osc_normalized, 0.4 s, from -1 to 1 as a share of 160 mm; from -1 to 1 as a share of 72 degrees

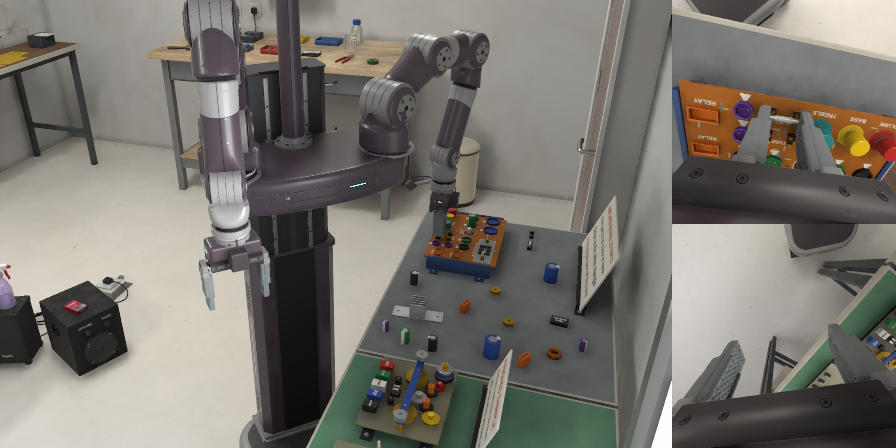R 319 -260 245, 0 0 -100, 0 100 0, 94. L -23 408 60, -1 0 -100, -73 68 0, 31. Base. Camera 1322 -490 938, -81 35 -47, 40 91 -1

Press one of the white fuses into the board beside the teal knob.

[0.000, 0.000, 0.000, 0.000, 0.000, 0.000, -1.00, -0.001, -0.001, 0.004, 0.000, 0.000, 0.000, 0.03, 0.000, 0.000, 0.000]
